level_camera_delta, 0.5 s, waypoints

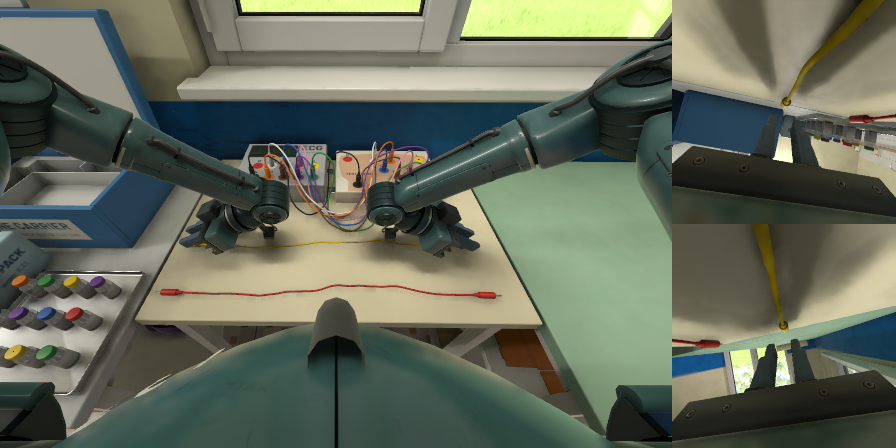R 268 392 303, 88 47 0, 1 -1 100, 21. L -296 391 311, -88 47 1, -2 0 -100, 20. Base. Head 0 49. Camera 431, 0 75 66, 100 0 0

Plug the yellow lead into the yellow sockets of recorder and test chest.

R498526506500504500500 L501526505500499500500 B500500500 E500500
